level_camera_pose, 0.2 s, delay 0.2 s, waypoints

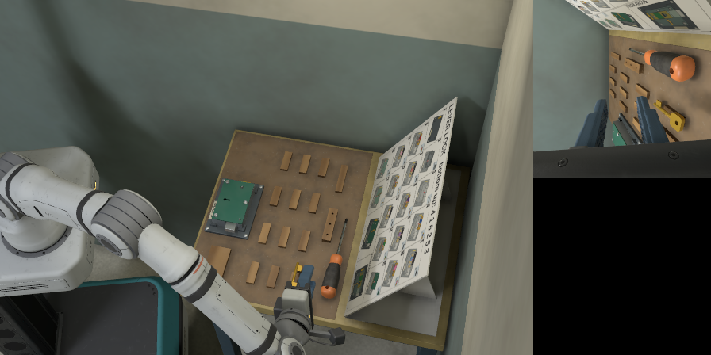R -31 1435 708, 23 37 90, 3 92 -38, 32. Base. Camera 1544, -7 83 55, 100 8 0
R492859427523537590503592462032 B500500500

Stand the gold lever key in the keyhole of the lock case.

R489859429521550584541573446032
